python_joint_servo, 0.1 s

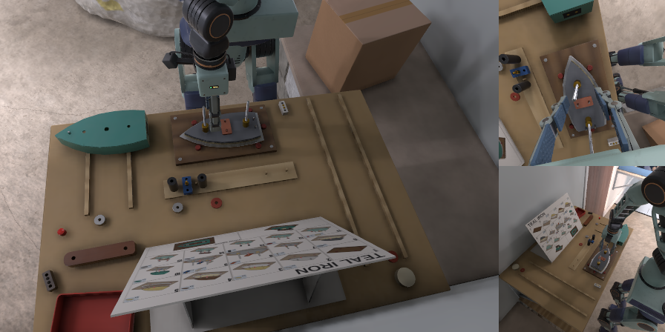R joints -35 27 -60 140 44 34 29, 318 -100 95, 0 0 -100, -100 1 0, 58. Torso joints 382. Base. Camera 795 -154 747, -43 16 -89, 20 98 7
arm.servo_j([-0.606, 0.465, -1.046, 2.446, 0.776, 0.593, 0.506])
arm.gripper.move(0.058)
torso.move(0.382)
base.move(0.000, 0.000, 0.000)

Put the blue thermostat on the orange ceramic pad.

arm.servo_j([-0.454, 0.529, -1.028, 2.341, 0.779, 0.661, 0.417])
arm.gripper.move(0.055)
